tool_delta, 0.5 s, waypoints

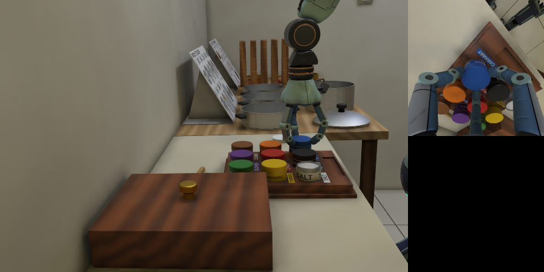R 223 292 969, -1 100 0, 12 0 -99, 48, tips 0 -33 145, 28 17 145, -26 15 145. Base. Camera 367, -2 27 96, 100 6 0

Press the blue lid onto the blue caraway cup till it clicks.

R500500508500500500485t500522491i472483486m527484486 B500500500
